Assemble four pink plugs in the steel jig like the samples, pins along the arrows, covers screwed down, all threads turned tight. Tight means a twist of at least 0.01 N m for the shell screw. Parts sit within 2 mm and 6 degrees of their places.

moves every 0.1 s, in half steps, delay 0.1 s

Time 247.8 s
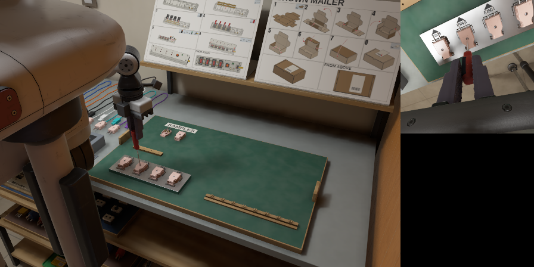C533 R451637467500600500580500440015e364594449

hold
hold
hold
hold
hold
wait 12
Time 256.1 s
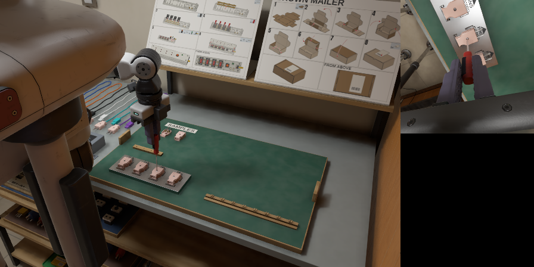C533 R465637460500600501565499576015e376591459

R500504500500620500500e500504500
R500504500500620500500e496490497
R500504500500620500500
R500504500500620500500
R500504500500616500500e500504500
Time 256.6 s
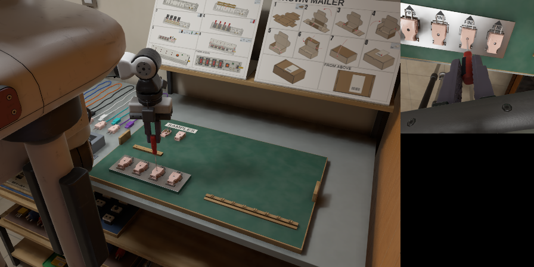C533 R465637460500600501599500484015e376591459

R500504500500594500500e500476496
R500502500500566500500
R500498500500536500500
R500492500500512500500
R500488500500488500500
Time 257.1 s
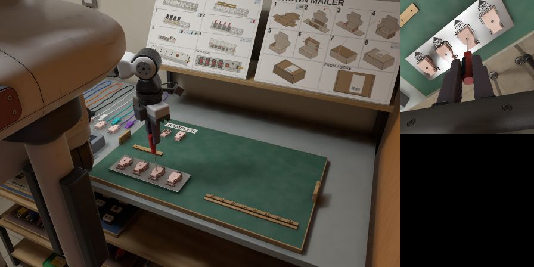C533 R465637460501600500565500424015e375590459

R500490500500466500500
R500496500500432500500
R500500500498402501500
R499500498498386501500
R500500500500384500500
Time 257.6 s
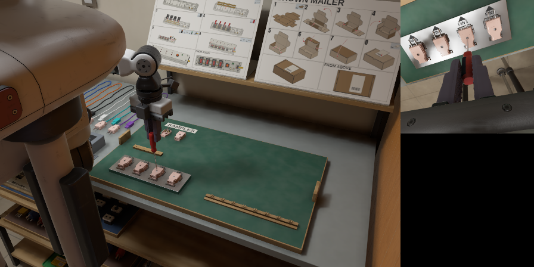C533 R465635460500600500590500457015e375585458

R498500501500384500500
R497500499500384500500
R499500498500382500500e498474492
R499500498500382500500
R500500500500384500500
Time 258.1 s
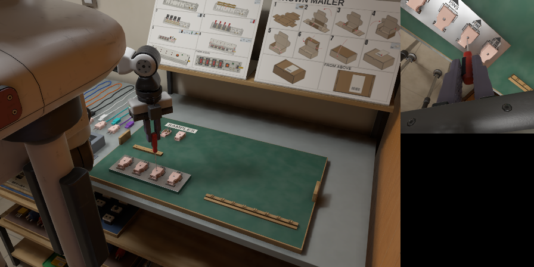C533 R465635460500600501585500553015e375577456

R499500498498384501500
R499500498498382501500
R500500500500382500500e503472489
R500500500500384500500e499500498
R501500497500384500500e499498498
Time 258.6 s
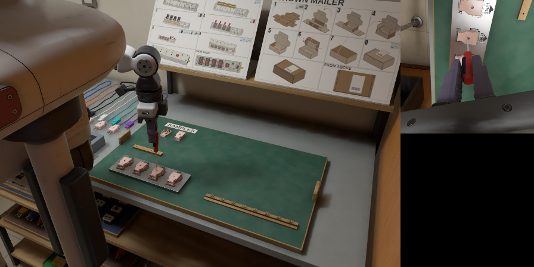C533 R465635460500600500499500600015e375568453

R502500499500382500500e499508503
R500500500501382502500e503498501
R500500500500382500500e501492497
R500498500500384500500e503488496
R501500497500384500500e499508503
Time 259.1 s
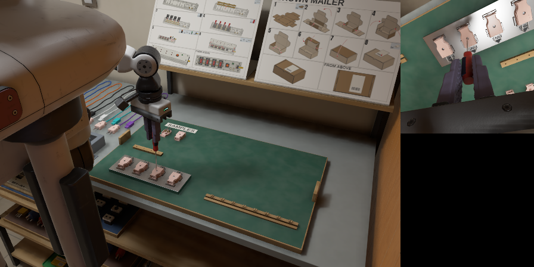C533 R465635460500600500415500552015e375568453

R502500499500382500500e503500501
R501500502500382500500e502508504
R501500502499388503500e502500504
R500500500498410501500
R500500500500436500500
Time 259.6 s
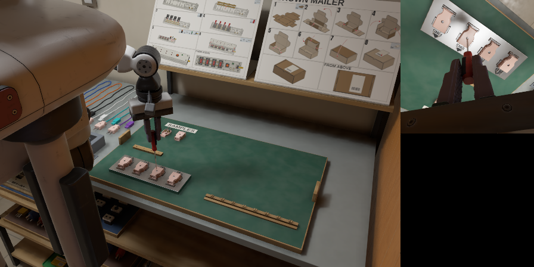C533 R465635460500600500410500456015e375569453

R500500500500464500500
R500500500
hold
hold
R500506500
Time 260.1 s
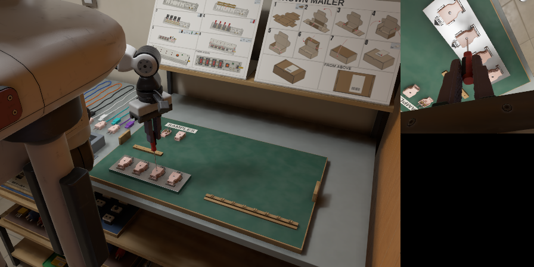C533 R465635460500600500428500431015e376565452

R500512500
R501512502
hold
R505504504
R506504508
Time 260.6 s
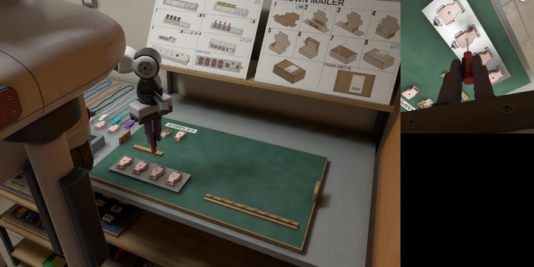C533 R465636460500600500427500431015e376566453

R509504509502500499500
R508504507
R501504502
R494506497503504496500
R493506495503524496500
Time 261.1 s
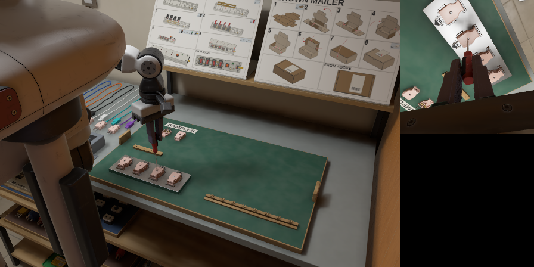C533 R466637461499600499427499431015e378566454

R496506497502548499500
R499504498500578500500
R499504498500602500500e498546514
R499504498500614500500
R499504498500616500500
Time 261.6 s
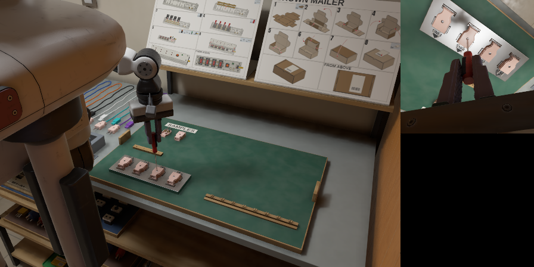C533 R465637460500600501404501473015e375571454

R500504500500618500500
R498504501498618501500
R498504501498618501500
R498504501500616500500
R498504501500616500500
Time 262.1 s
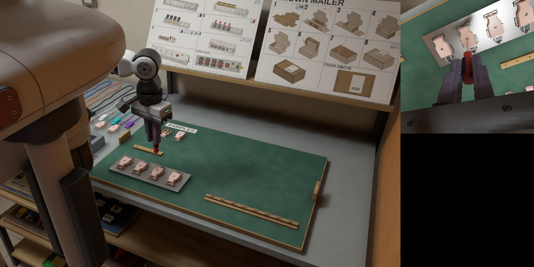C533 R465637460500600500425500566015e375581457

R500504500500618500500
R500504500500618500500
R500504500500618500500
R498504501500616500500
R499504503500616500500
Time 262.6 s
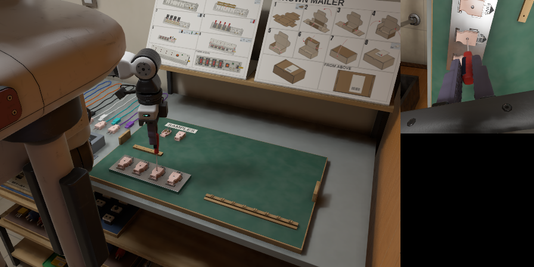C533 R465637460500600501515499599015e375588459

R501504502500616500500e503500501
R501504502501618502500
R500504500500618500500
R500504500500618500500
R500504500500616500500e499490498
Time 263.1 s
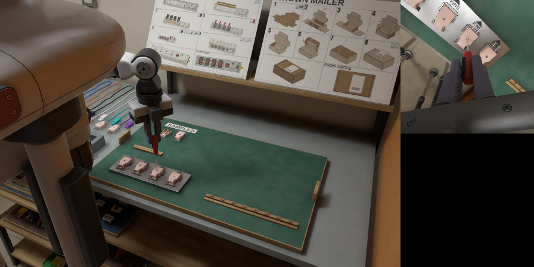C533 R465637460500600500595499531015e376593460

R500504500500616500500e498480496
R500504500500618500500
R501504502500614500500
R501504502500592500500e504508503
R500502500500566500500e498478496
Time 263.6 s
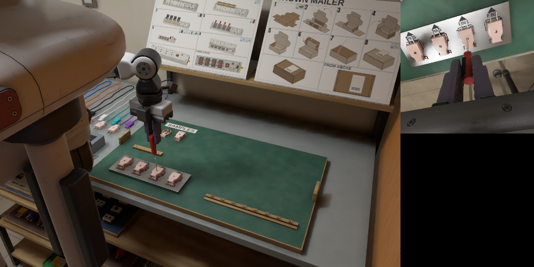C533 R465637460500600500584500445015e376592460

R500496500503536501500
R500490500503512501500
R500490500500486500500
R500492500500466500500
R500496500500432500500e496470493
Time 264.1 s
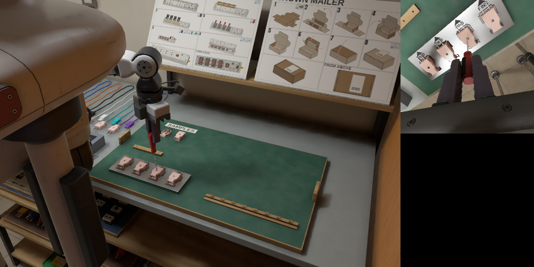C533 R465636460500600501567500425015e376589459

R500498500500404500500
R497500499500386500500
R497500499499384498500
R499500498499384498500
R499500498498382501500e498472492
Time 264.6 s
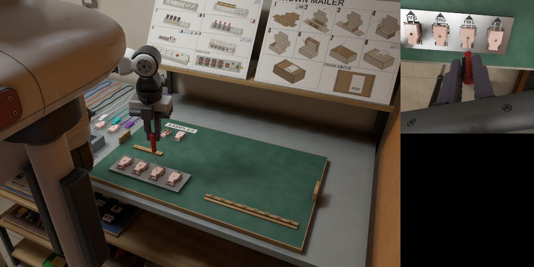C533 R465635460500600501600500495015e375580457

R500500500498382501500e503482496
R500500500500382500500
R499500498500384500500
R499500498500384500500
R499500498500384500500
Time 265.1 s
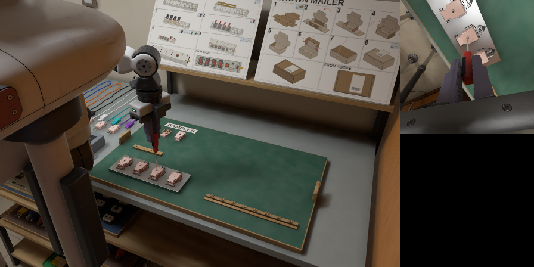C533 R465635460500600500557500582015e375573455

R500500500500382500500e501480493
R499500498500382500500e504496498
R502500499500382500500e502498499
R502500499500384500500e501504502
R500500500500384500500e504494498
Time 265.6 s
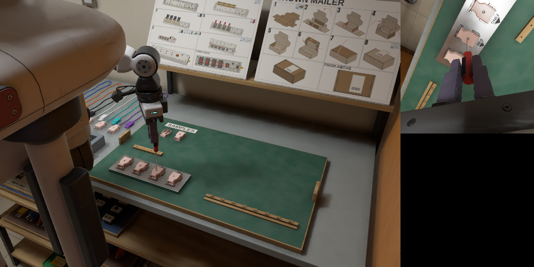C533 R465635460500600500460500592015e375568453

R500500500500382500500e502494499
R499500498500382500500e499510503
R502500499500382500500e500510504
R500500500498384501500e504494498
R501500502498384501500e503496501
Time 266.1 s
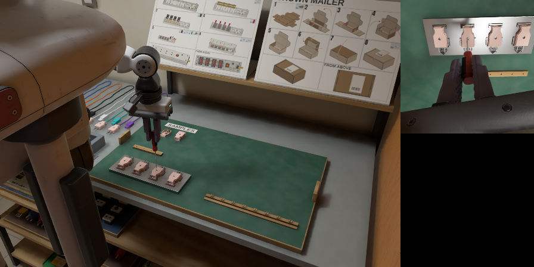C533 R465635460501600501401501514015e375569453

R500500500500388500500e504494498
R500500500501408502500e503496501
R500500500501434502500e498512505
R500500500500466500500
R500500500
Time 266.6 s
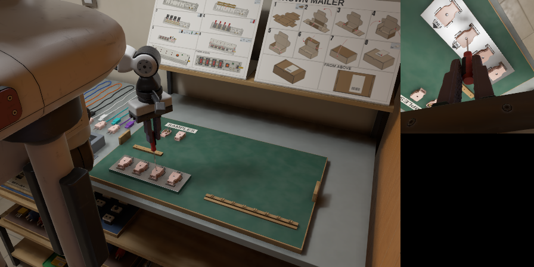C533 R465635460500600501424500436015e375568453

R500500500500498500500
hold
hold
R501506502
R501514502e501512506
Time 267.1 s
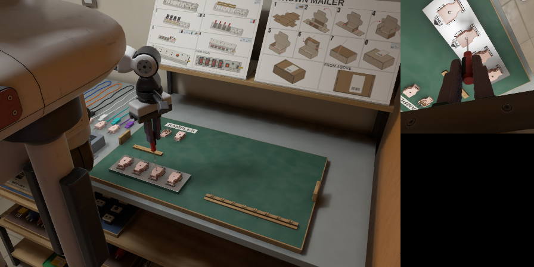C533 R465635460500600500427500431015e375569454

R501512502
R502506504
R505504504
R508504507
R509504509
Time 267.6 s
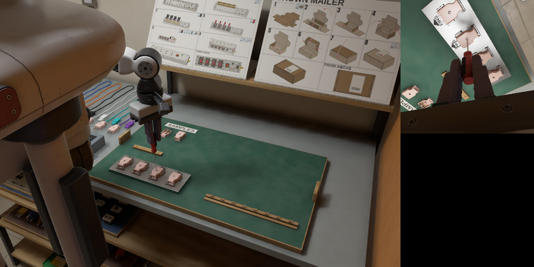C533 R466636460500600500427500431015e376570455

R506504508
R501506502
R495508496503504496500
R495508496503522496500
R496508497501548497500
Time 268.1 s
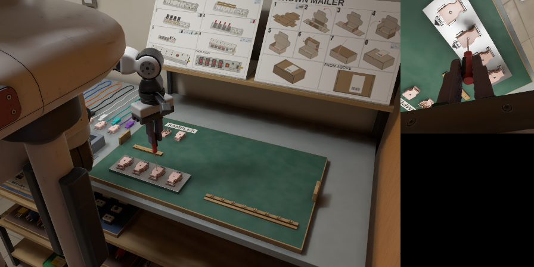C533 R466637461499600500427499432015e376570455

R497508499500578500500
R497508499500602500500
R498508501500614500500
R498508501500616500500e499548512
R498508501500616500500e498546510
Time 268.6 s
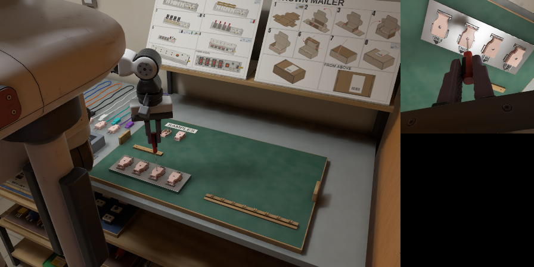C533 R465637460500600500400500493015e375577456

R498508501500616500500
R498506501500618500500
R500506500500618500500
R498506501500616500500
R498506501500616500500
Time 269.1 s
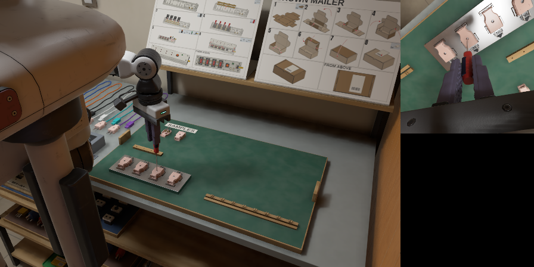C533 R465637460500600500440500580015e375586458

R498506501500618500500
R501506502500618500500
R501506502500616500500e501508502
R499506503500616500500e496492497
R498506501502616499500
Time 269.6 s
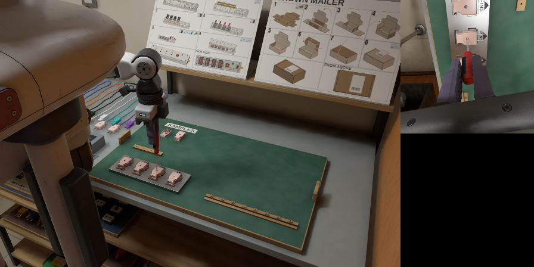C533 R465637460500600500535500594015e376591459

R498506501502618499500
R501506502500618500500e501504502
R501506502500616500500e499488498
R501506502500616500500
R501506502502616499500
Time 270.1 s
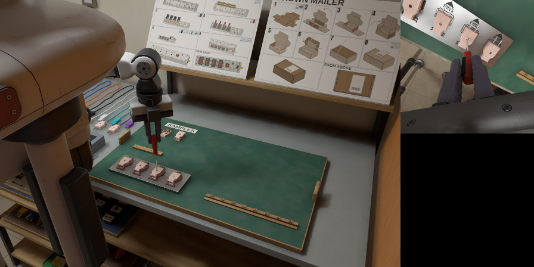C533 R465637461500600500598500522015e375591459

R501506502502618499500e500504500
R501506502502614499500e498484496
R500506500502592499500
R501506502502564499500
R501500502500534500500
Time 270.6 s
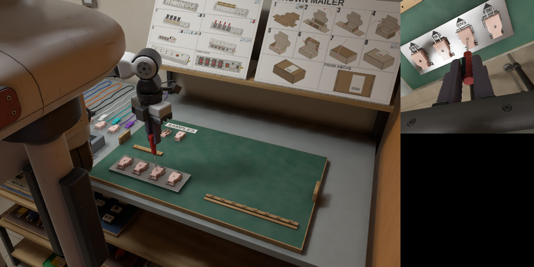C533 R465637460500600500571500430015e376591459

R501494502500512500500
R500490500502488499500
R497490499503466501500
R498496501501432502500
R500500500498404501500
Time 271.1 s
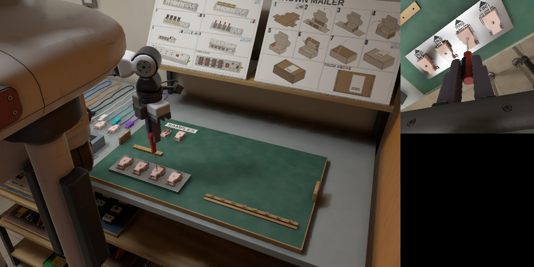C533 R465636461500600501572500431015e376589459

R500500500497386499500
R497500499500384500500
R497500499500384500500
R499500498500384500500
R499500498500382500500
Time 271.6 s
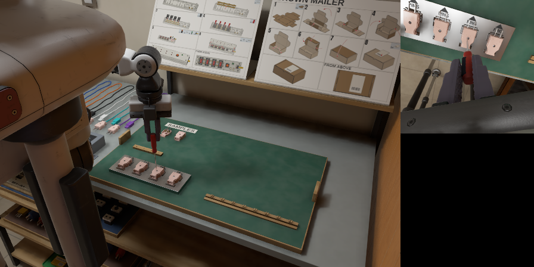C533 R465636461500600500599500515015e375581457

R499500498500382500500e501476493
R500500500500382500500
R500500500500384500500e501476493
R500500500500384500500
R501500497500382500500
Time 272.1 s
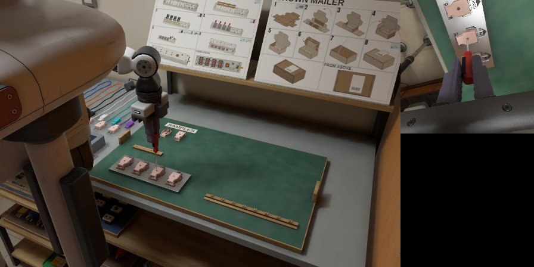C533 R465635460500600500539500592015e375574455

R501500497500382500500
R501500497500382500500e503490496
R500500500500384500500e499500498
R500500500500384500500e499508503
R500500500498382501500e501500502
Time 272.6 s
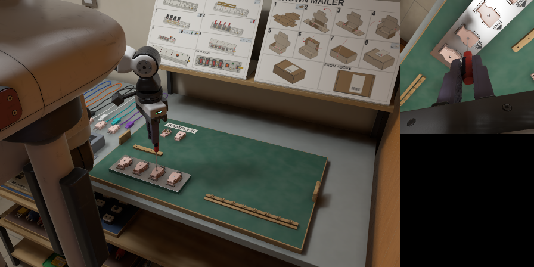C533 R465635460500600500442500582015e375568453

R502500499500382500500e500496500
R500502500500382500500e504496498
R500500500500384500500e499512503
R500500500500384500500
R501500502500388500500e504496500
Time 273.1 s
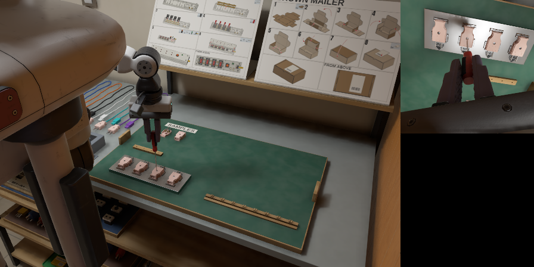C533 R465636460500600500400500494015e375568453

R500500500499408503500e503506505
R502500499498434501500
R500500500500466500500
hold
R500500500500498500500
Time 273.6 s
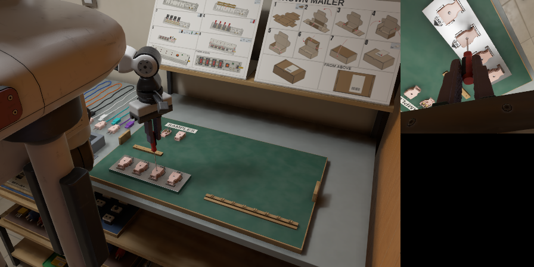C533 R465636460500600500427500432015e376568453

hold
hold
R500506500
R500512500
hold
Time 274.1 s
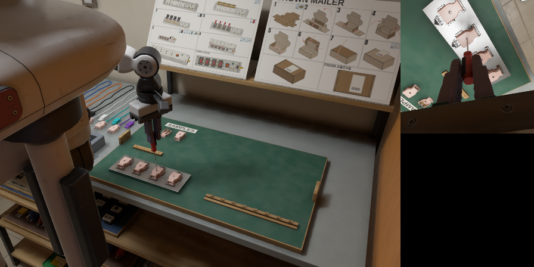C533 R465636460500600500428500431015e376568453

R503504501
R505506504
R508506507
R509506509
R509506509
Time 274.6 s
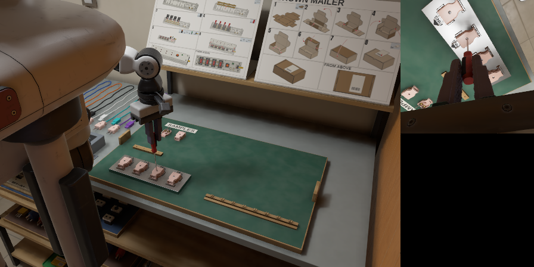C533 R466637460499600499428499431015e377568454

R501508502e493512499
R495508496504504495500
R495508494503522496500
R496508497501548497500
R500508500500582500500
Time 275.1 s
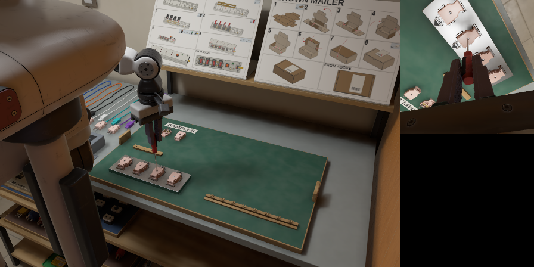C533 R466637460500600500424500435015e376569454

R500508500500606500500
R500508500500618500500
R498508501499622498500
R498508501500624500500
R498508501500622500500e497548511
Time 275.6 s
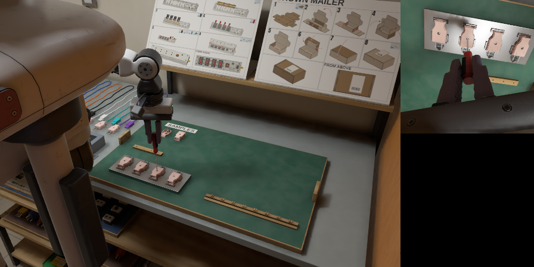C533 R466637460500600500401500515015e375577456

R500508500500622500500
R498508501500622500500
R498506501500624500500
R499506503500624500500
R501506502500622500500
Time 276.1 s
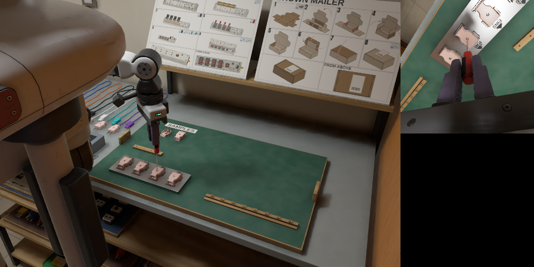C533 R465637460500600500464500593015e375586458

R501506502500622500500
R499506503500622500500
R499506503500622500500e495500498
R499506503500622500500
R501506502502622499500e503506501
